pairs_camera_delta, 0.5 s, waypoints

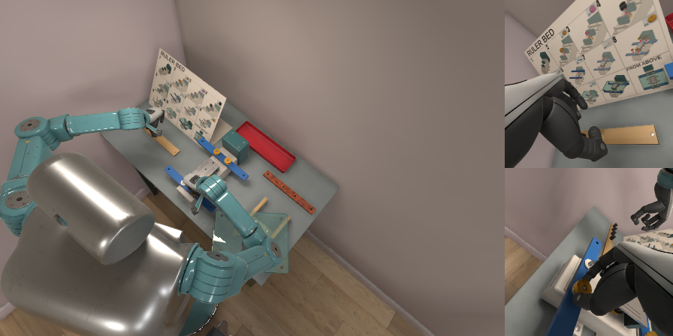R -223 90 1080, -8 44 90, -70 -66 26, 11, tips 17 29 124, 18 64 125, 7 45 63. L -376 -162 1133, -7 44 90, -19 87 -44, 21, tips 17 -22 106, 17 -72 107, 6 -43 74. Base. Camera 1120, 7 -44 -90

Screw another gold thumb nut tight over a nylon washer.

R: position x=+0 y=+0 z=+0 rotation rx=+0.0 ry=+0.2 rz=+0.4 grip=+6 thumb thumb_x=-2 thumb_y=-5 thumb_z=-1 index index_x=+3 index_y=+5 index_z=+0 middle middle_x=+0 middle_y=+0 middle_z=+0 | L: position x=+0 y=+0 z=+0 grip=+1 thumb thumb_x=+0 thumb_y=+0 thumb_z=+0 index index_x=+0 index_y=+0 index_z=+0 middle middle_x=+0 middle_y=+0 middle_z=+0 | base forward=+0 left=+0 turn_left=+0.0
